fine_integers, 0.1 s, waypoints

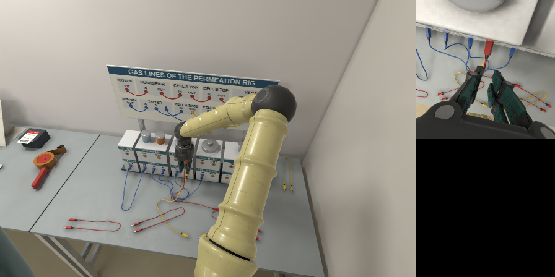R 727 -348 1050, -4 3 -100, -52 -85 0, 22. Camera -8 -194 1945, 69 -25 -68, -32 -95 3
72699,-34755,105015,-30065,8405,797,2153

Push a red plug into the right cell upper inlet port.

69190,-35224,105941,-28807,11883,665,2153
